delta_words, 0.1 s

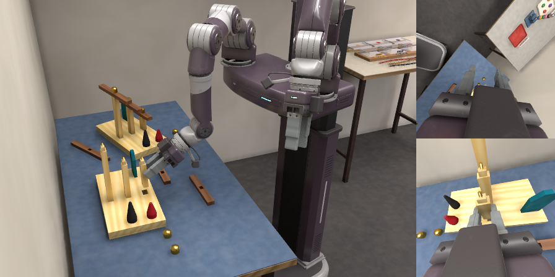R -200 734 1128, -78 55 -31, -36 1 93, 25. L 202 484 860, -11 94 -31, -56 -32 -77, 46. Base. Camera 845, 0 48 88, 100 1 0

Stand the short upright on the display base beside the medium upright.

R left 2 down 15 away 3 tipnear 1 cw 2 tipleft 1 close 10 L right 0 B500500500
